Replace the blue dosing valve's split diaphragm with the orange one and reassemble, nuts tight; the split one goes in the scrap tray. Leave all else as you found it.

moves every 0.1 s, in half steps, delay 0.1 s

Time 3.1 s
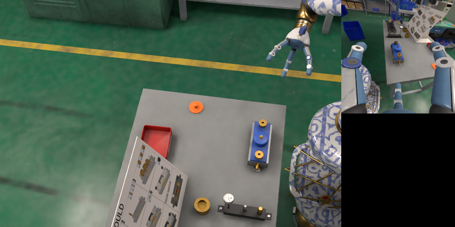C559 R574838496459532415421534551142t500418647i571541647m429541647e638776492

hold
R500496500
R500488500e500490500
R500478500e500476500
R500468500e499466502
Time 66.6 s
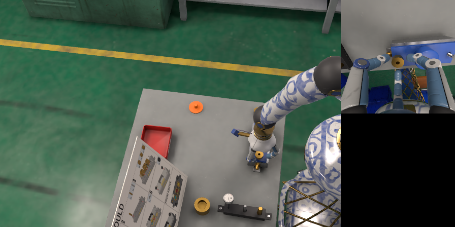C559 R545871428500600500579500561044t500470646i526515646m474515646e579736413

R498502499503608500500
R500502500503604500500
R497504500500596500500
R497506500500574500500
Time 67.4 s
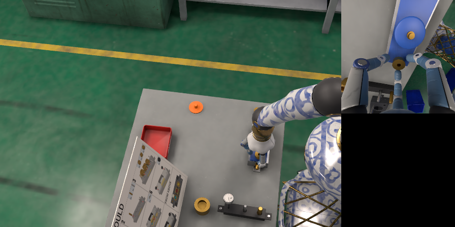C559 R544873428500600500590500457043t500470646i525515646m474515646e577741401

hold
Rt500505500i496498500m504498500
hold
Rt500505500m504498500
Rt500505500i496498500m504498500
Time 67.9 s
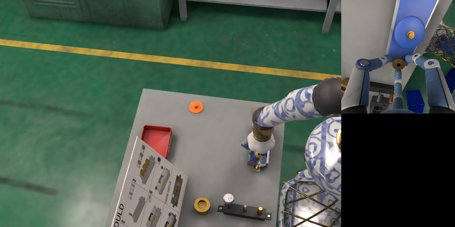C559 R544872428500600500590500457036t500475646i522513646m477513646e578741400

Rt500505500i497498500m504498500
Rt500505500i497498500m504498500
Rt500505500i496498500m504498500
Rt500499500i501500500m504498500
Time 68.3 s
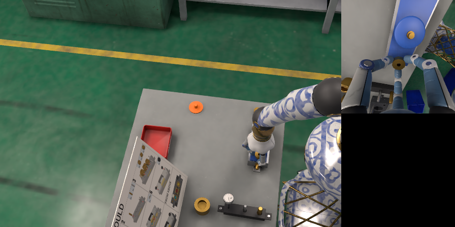C559 R544872428500600500590500457027t500480647i520512646m481511647e578741400

Rt500499500i501500500m504498500
Rt500504498i496497498m503498498
Rt500508497i491495496m507496496
Rt500508497m507496496
R502500501500488500500
R502500501498466499500m507496497
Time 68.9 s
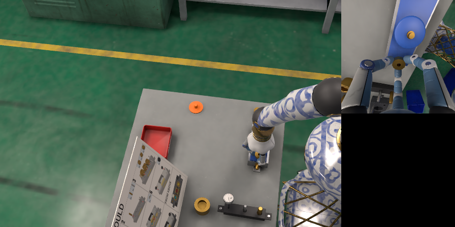C559 R544873428500600500590500457024t500481646i519511646m483509646e578741400

R503500500498440499500i493495497
R503500500500414500500m508497497
R504500501500394500500t500507497i492494497m509497496
R504500501498388499500t500508497i491493496m511497495
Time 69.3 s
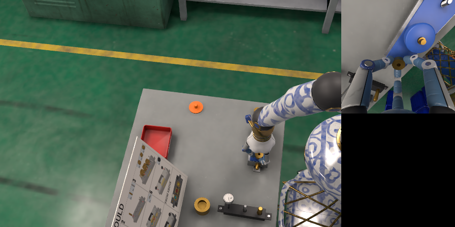C559 R544873428500600500600500497024t500481646i518511646m483509646e578739405

R503500503498386499500t500510496i490493496m512496495
R503500503498384499500i491493496e501490548
R503500503498386499500m511497495
R502500504497386500500
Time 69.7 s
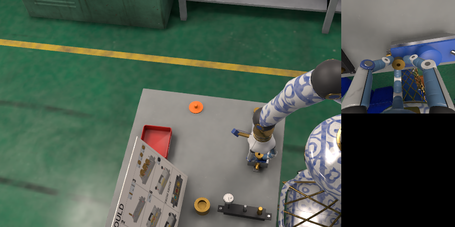C559 R545873428500600501570500572023t500481646i518511646m483508646e578737413

R502500504497386500500
R502500504498386499500
R500500506498386499500
R500500506498386499500
